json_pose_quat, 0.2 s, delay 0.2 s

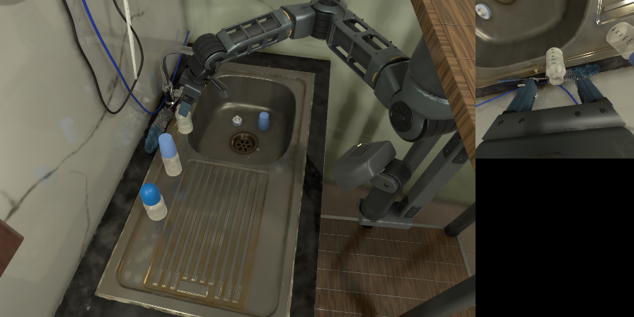R 887 -181 132, 37 -9 -92, 19 98 -2, 76. Camera 653 549 868, 7 -59 -81, -99 -11 0
{"arm": {"position": [0.887, -0.181, 0.132], "rotation": [0.192, 0.092, 0.977, -0.026], "gripper": 0.076}}

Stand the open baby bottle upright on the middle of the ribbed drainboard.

{"arm": {"position": [0.904, -0.186, 0.086], "rotation": [0.191, 0.088, 0.977, -0.025], "gripper": 0.072}}
